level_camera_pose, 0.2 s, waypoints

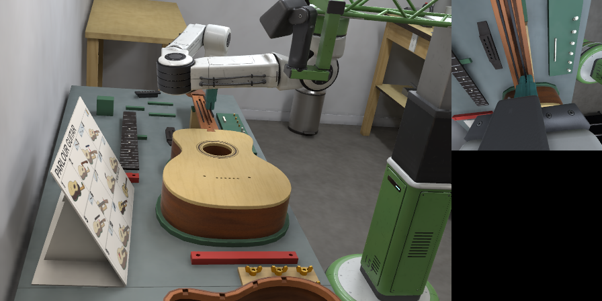R 23 616 1706, 0 100 -1, 98 0 19, 3. Base. Camera 1624, 5 41 91, 99 -12 0
R506654677500600499598500519003 B500500500

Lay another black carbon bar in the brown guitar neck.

R506654680500600500599500517000
